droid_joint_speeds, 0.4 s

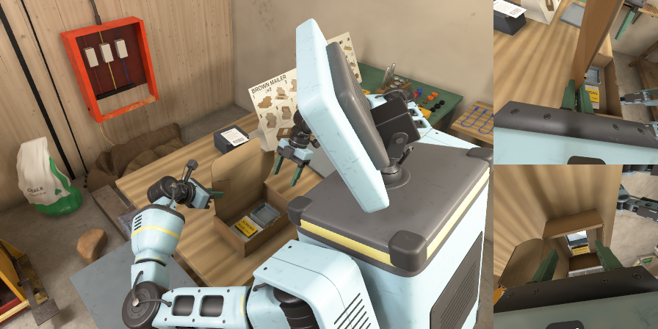R joints 108 53 -93 117 -81 65 -27, 432 -153 1000, 2 41 -91, -100 3 0, 70. L joints 78 37 -57 90 -72 66 -52, 520 69 1009, -5 -82 -57, -100 4 3, 6. Torso joints 466. Base. Camera -104 518 1760, 57 -52 -64, -69 -73 -1

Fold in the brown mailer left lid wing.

[0.26, -0.21, 0.25, -0.61, 0.49, 0.43, -0.31, 0.36, 0.00, 0.00, 0.00, 0.00, 0.00, 0.00, 0.00, 1.00, 0.001, 0.000, 0.000, 0.000]
